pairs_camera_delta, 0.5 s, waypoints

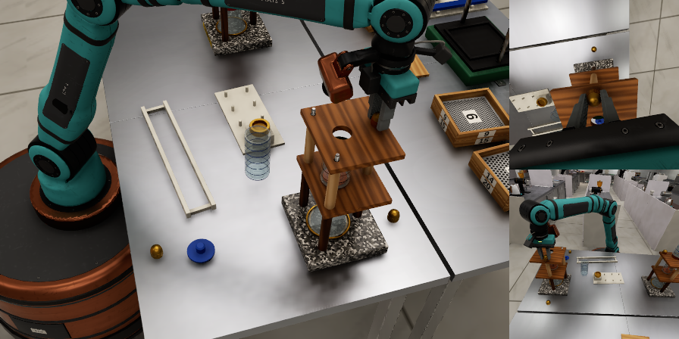R 223 -93 1010, 0 67 74, 35 70 -63, 24. Base. Camera 1008, 0 -67 -75

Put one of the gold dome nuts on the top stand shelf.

position x=-2 y=+0 z=+0 rotation rx=+0.1 ry=+20.3 rz=+22.9 grip=+15 | base forward=+0 left=+0 turn_left=+0.0
